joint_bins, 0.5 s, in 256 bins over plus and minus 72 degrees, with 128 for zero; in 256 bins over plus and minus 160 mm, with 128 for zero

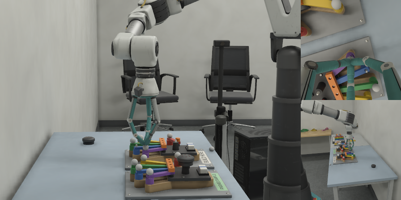R joints 66 34 -88 63 -103 71 -56, 597 -193 86, 0 0 -100, -5 -100 0, 0, tips 0 -5 199, 4 3 200, -5 3 200. Torso joints 530. Base. Camera 1692 800 458, -74 -66 -16, -66 75 0

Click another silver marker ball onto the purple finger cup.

126 126 128 122 128 125 125 0 128 128 128 128 128 128 128 128 128 128 128 128 128
